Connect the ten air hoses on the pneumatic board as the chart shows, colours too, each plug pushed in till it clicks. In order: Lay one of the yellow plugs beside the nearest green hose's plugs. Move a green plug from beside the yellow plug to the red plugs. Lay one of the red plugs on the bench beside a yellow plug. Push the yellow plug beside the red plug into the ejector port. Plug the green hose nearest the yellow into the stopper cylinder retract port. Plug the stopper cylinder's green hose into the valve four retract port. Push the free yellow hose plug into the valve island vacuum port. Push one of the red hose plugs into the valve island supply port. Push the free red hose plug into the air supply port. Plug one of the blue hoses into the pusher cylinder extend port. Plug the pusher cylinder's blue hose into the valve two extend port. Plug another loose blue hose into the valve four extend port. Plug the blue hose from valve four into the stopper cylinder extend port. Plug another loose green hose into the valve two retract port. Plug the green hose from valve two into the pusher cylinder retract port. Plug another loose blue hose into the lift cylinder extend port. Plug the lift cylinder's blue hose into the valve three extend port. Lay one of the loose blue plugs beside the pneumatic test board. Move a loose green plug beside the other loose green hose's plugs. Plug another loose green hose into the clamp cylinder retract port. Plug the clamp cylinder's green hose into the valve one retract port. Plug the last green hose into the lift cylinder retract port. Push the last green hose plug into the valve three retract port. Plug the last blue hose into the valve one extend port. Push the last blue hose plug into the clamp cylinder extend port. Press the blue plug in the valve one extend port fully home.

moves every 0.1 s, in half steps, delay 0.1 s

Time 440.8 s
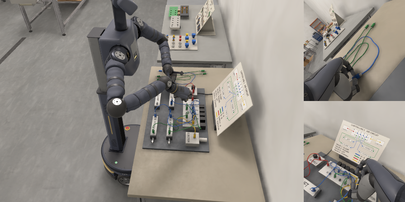C541 R529750545500594535600500501016t517525606i517567607m506543574r490540566l479539559e445701473 L524808658500600501465501406002t518466607i518443609m506455563r490456556l478458551e503741710

Rm500500501r500500501
Rt501502500
Rt500499500
Rt500501499i500498499m500500499r500500499 L500504500
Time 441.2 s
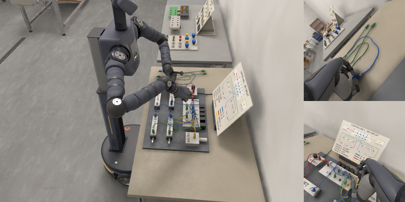C541 R529750545500594535600500501013t517527606i517566608m506543575r490540566l479539559e445701473 L524808658500600501465501406002t517466607i518443609m506455563r490456556l478458551e503741710

Rt501505498i501495498m500500497r500500497l500501498 L500506500t500494497i501506496
Rt501508498i501492497m500500497l500500497 L500506500t500499499i500502499
Rt500500501i499501501m500500501r500500501l500500501 Lt500501500i500499500
Ri499504502l500500502 Lt500503500i499498500
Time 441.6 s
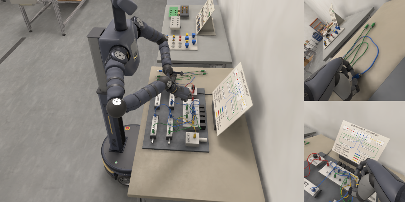C541 R529750545500594535600500501005t518532605i518560606m506543572r490540564l479539557e445701473 L524808658500600501465501406002t517466606i518443608m506455563r490456556l478458551e503741709

Rl500500502 Lt500505501i499496500
Lt500506501i499493500m500500501r500501501l500500501
Lt500507500i499492500m500501506r500502503l500501504
Lt500502499m500502507r500504505l500501503
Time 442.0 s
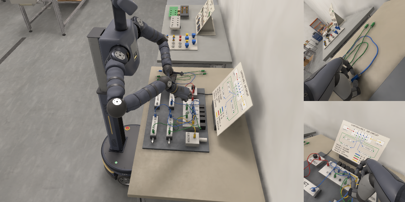C541 R529750545500594535600500501011t517528606i517565608m506543574r490540566l479539560e445701473 L524809658500600501465501406011t517472607i518437608m506455563r490457556l478459551e503741709

Li500498499m500501507r500502506l501502505
Lm500500506l501500503
L500494500t500499500r500500502l500499503
L500480500r500500502l500500502
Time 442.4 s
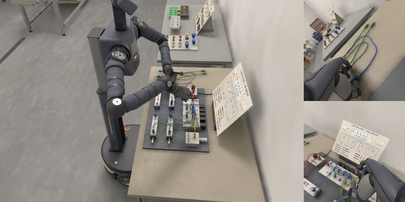C541 R529750545500594535600500501011t517528606i517565608m506543574r490540566l479539560e445701473 L524809658500600501465501406013t517473606i517433608m506457572r490460563l478460557e503741709

L498462504498498501500r500500502
L492440513494496502500r500500502e509464528
L483436528482492503500m500500501r500500502l501500501e500442556
L467462555466482505500l501500501e457426595
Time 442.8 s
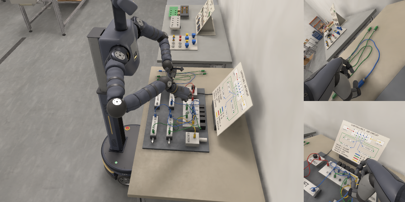C541 R529750545500594535600500501011t517528606i517565608m506543574r490540566l479539560e445701473 L523799660500600497467497406013t517473606i517433607m506457574r490460565l478460558e503738713

L448490577458472507500e418414617
L431502580458462504500l500501501e405404610
L426500568467460503500
L437494543487468502500
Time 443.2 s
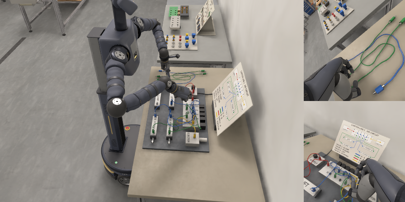C541 R529750545500594535600500501011t517528606i517565608m506543574r490540566l479539560e445701473 L510796674501595468489469406013t517473606i517433607m506457574r490460566l479461560e489720734

L453490521502478503500e469488516
L465488507508486504500e464528502
L471490505510488503500e455546497
L469490506512488503500e455552494
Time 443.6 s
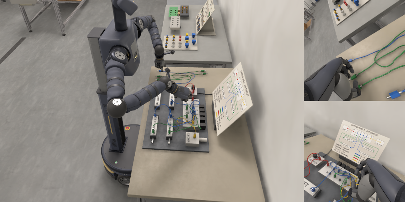C541 R529750545500594535600500501011t517528606i517565608m506543574r490540566l479539560e445701473 L501794678504595469504469405013t517473606i517433607m506457574r490460566l479461560e479715740

L463502508516486505500e448570482
L454522505522482506500e435592467
L458538501519482505500e442582464
L476544501
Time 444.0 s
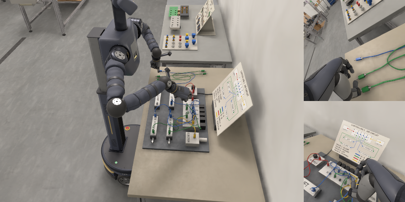C541 R529749545500594535600500501011t517528606i517565608m506543574r490540566l479539560e445701473 L492796680503598482517481403013t517473606i517433607m506457574r490460566l479461560e468730736

L493536500504498499500
L500516500503500500500
hold
L500500500
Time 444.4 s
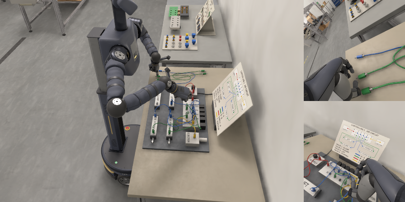C541 R529750545500594535600500501011t517528606i517565608m506543574r490540566l479539560e445701473 L490802680503599485519485403013t517473606i517433607m506457574r490460566l479461560e463736733

hold
hold
hold
L506502501500510500500
L510508503499520498500
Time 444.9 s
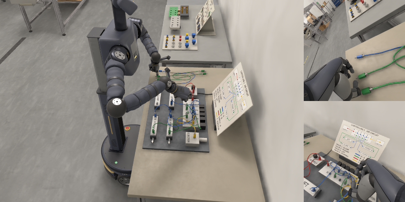C541 R529750545500594535600500501011t517528606i517565608m506543574r490540566l479539560e445701473 L490802680503599485519485403013t517473606i517433607m506457574r490460566l479461560e463736733

L512518503499522498500
L510526503500520500500
L507528502500514500500
L501526502
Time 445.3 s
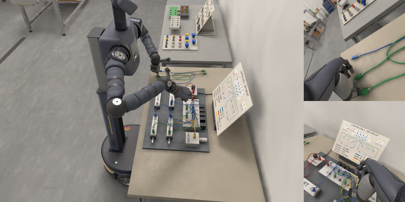C541 R529750545500594535600500501011t517528606i517565608m506543574r490540566l479539560e445701473 L493806681501599485505485401013t517473606i517433607m506457574r490460566l479461560e464735734

L500516510
L499506516
L500504513507500500500
L498506504513500500500
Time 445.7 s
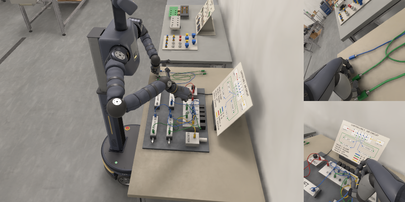C541 R529750545500594535600500501011t517528606i517565608m506543574r490540566l479539560e445701473 L493809683501599484502484401013t517473606i517433607m506457574r490460566l479461560e464734734

L499504498511500502500
hold
Li500500501
L501500502t500496500i500503501
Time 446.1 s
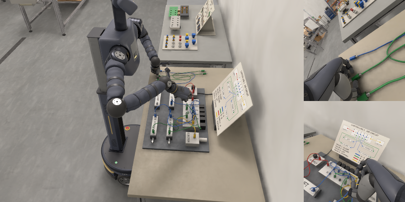C541 R529750545500594535600500501011t517528606i517565608m506543574r490540566l479539560e445701473 L493810683500600491502491400013t517473606i518434607m506457574r490460566l479461560e464738732

Lt500495500i500504501
Li500505500
Li501505500
Li501505500
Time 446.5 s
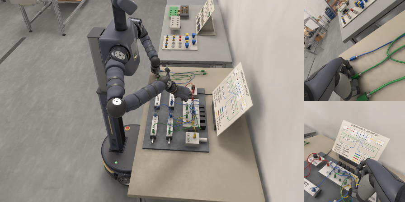C541 R529750545500594535600500501011t517528606i517565608m506543574r490540566l479539560e445701473 L493810684500600491502491400007t517469606i518437608m506457574r490460566l479461560e464738732

Lt500498500i500505500
Lt500497500i500505500
Lt501500499i500501499
Lt501497497i501504497m500500498r500499498l500499498
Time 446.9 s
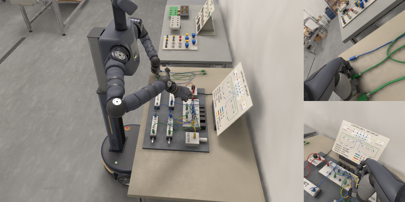C541 R529750545500594535600500501011t517528606i517565608m506543574r490540566l479539560e445701473 L493810684500600491502491400003t517467607i518442608m506457574r490460566l479461560e464738732

Lt501493496i501507495m500500497r500500497l501500497
Lm500500497r500500497l501500497
L500492500t500493497i501508496m500500497r500500497l501499497
L500482500m500500497r500500497l501500497
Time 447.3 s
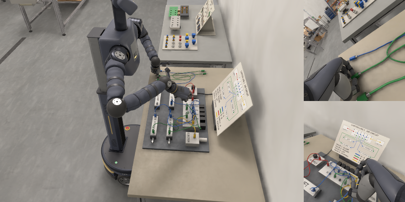C541 R529750545500594535600500501011t517528606i517565608m506543574r490540566l479539560e445701473 L493810683500600491502491400001t518466605i518442607m506457572r490460563l479461557e464738732

L500472500m500500497r500500497l500500498
L500466500m500500497r500500497l500500498
L500464500
L500468500m500500497r500499497l500499498
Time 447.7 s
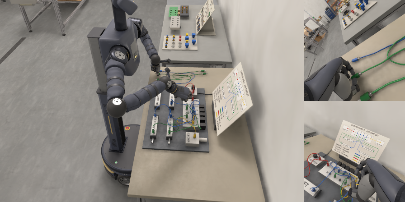C541 R529750545500594535600500501011t517528606i517565608m506543574r490540566l479539560e445701473 L493806684500600491502491400001t518466606i518442607m506457568r490460560l479460555e464736733

L500478500
L500490500i502509496m500500497l500499498
Lm500499498r499499499
hold
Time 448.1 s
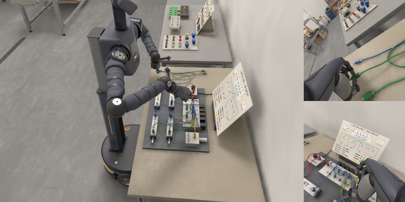C541 R529750545500594535600500501011t517528606i517565608m506543574r490540566l479539560e445701473 L493800683500600491502491400001t518466606i518442608m506457565r491459557l479459552e465734734

hold
Lt500493497m500499499r500498499l500499500
L506490505500502500500
L520474513500510500500
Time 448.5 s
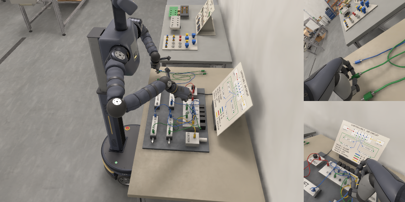C541 R529750545500594535600500501011t517528606i517565608m506543574r490540566l479539560e445701473 L493800683500600491502491400002t518466606i519443608m506456563r490458556l478459551e465734734

L537454522501520502500e529450525
L553438533501528504500
L566426540501536504500
L574422542502542503500
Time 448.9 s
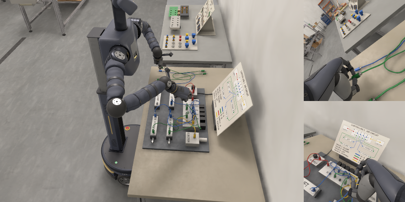C541 R529750545500594535600500501011t517528606i517565608m506543574r490540566l479539560e445701473 L500791688498600492489492401002t517466606i519443608m506455562r490457556l478458551e470724739

L579422541502548503500
L581426541504552505500
L583434537505554504500
L585442533505556504500
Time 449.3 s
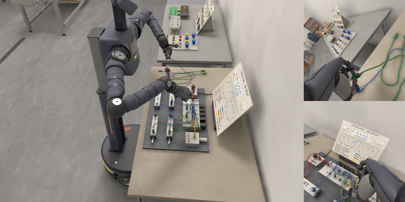C541 R529750545500594535600500501011t517528606i517565608m506543574r490540566l479539560e445701473 L517774697492600496455493411002t517466606i519443608m506455562r490457556l478458551e474701745

L586450530504558502500
L587456525506560501500
L585464519506560501500
L585472513507558500500
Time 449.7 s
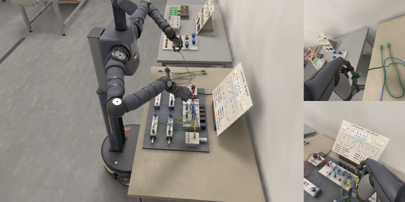C541 R529750545500594535600500501011t517528606i517565608m506543574r490540566l479539560e445701473 L533764704489599503426494433002t517466606i519443608m506455562r490457556l478458551e473685746

L586482507507558500500
L586490500507560500500
L586496495506560498500
L584502491505556496500
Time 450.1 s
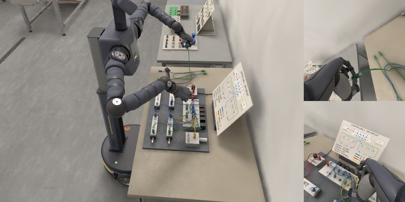C541 R529750545500594535600500501011t517528606i517565608m506543574r490540566l479539560e445701473 L554758706492599514403496477002t517466606i519443608m506455562r490457556l478458551e474689746

L583510487505554496500
L583520484505554496500
L585532483505554496500
L588546481506552495500
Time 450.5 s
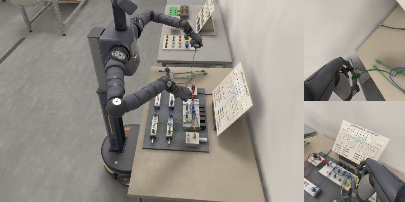C541 R529750545500594535600500501011t517528606i517565608m506543574r490540566l479539560e445701473 L573759704501598519402498518002t517466606i519443608m506455562r490457556l478458551e480707742

L589562478504550495500
L585578476502544496500
L579592475504538495500
L573602477504534495500
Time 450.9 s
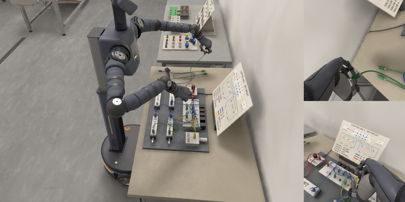C541 R529750545500594535600500501011t517528606i517565608m506543574r490540566l479539560e445701473 L592771701511597519415499552002t517466606i519443608m506455562r490457556l478458551e492722731

L564604482503526498500
L553600487502520499500
L540586490502514499500
L524564492500508497500
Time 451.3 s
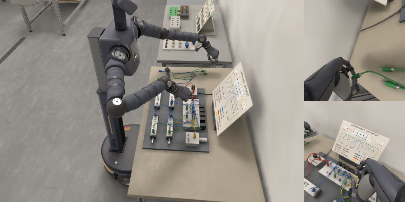C541 R529750545500594535600500501011t517528606i517565608m506543574r490540566l479539560e445701473 L607791698517597518427500568002t517466606i519443608m506455562r490457556l478458551e506732715

L512540493500504500500
L504520495500502500500
hold
hold
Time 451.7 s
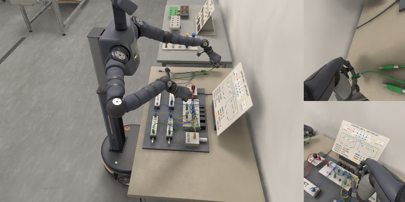C541 R529750545500594535600500501011t517528606i517565608m506543574r490540566l479539560e445701473 L611801697519597518430501571002t517466606i519443608m506455562r490457556l478458551e511734707

hold
hold
L499508498500502500500
L499516496
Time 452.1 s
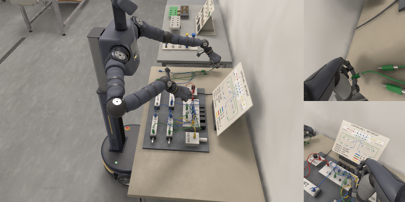C541 R529750545500594535600500501011t517528606i517565608m506543574r490540566l479539560e445701473 L611801697519597518430501572002t517466606i519443608m506455562r490457556l478458551e511735707

L497522492500504500500
L497522492
L497520492500502500500t502493497i501509494
L498516494500502500500
